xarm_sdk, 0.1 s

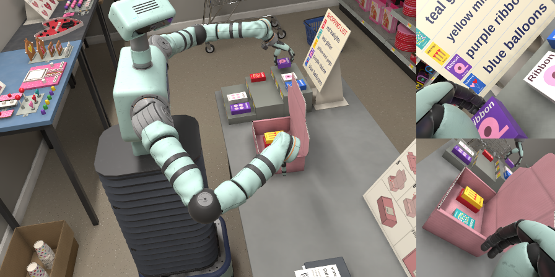R 451 -256 937, 1 3 -100, 39 92 3, 54, tips 12 6 105, 18 72 106, 3 72 106. L 613 408 950, 0 0 -100, -100 3 0, 55, tips 13 -6 105, 18 -73 105, 3 -73 105. Base. Camera 211 -1153 1832, 0 78 -63, 99 -10 -12
right.set_servo_cartesian([450.8, -255.7, 937.2, 178.1, 0.1, 156.8])
right.set_gripper_position(567)
right.move_thumb(12.3, 5.8, 104.6)
right.move_index(17.7, 72.2, 105.6)
right.move_middle(2.9, 72.2, 105.6)
left.set_servo_cartesian([612.9, 407.9, 949.7, -180.0, 0.3, -91.7])
left.set_gripper_position(575)
left.move_thumb(12.6, -6.0, 104.7)
left.move_index(17.8, -72.9, 105.3)
left.move_middle(3.4, -73.4, 105.1)
base.move(0.0, 0.0, 0.0)

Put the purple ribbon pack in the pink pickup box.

right.set_servo_cartesian([450.5, -255.7, 937.3, 178.0, 0.1, 156.8])
right.set_gripper_position(570)
right.move_thumb(12.4, 6.5, 104.6)
right.move_index(17.6, 72.4, 105.6)
right.move_middle(2.9, 72.4, 105.6)
left.set_servo_cartesian([593.5, 388.1, 974.0, -180.0, 0.2, -91.7])
left.set_gripper_position(417)
left.move_thumb(13.1, -22.1, 103.5)
left.move_index(17.7, -62.2, 104.6)
left.move_middle(3.4, -66.5, 104.3)
base.move(0.1, 0.1, 0.0)
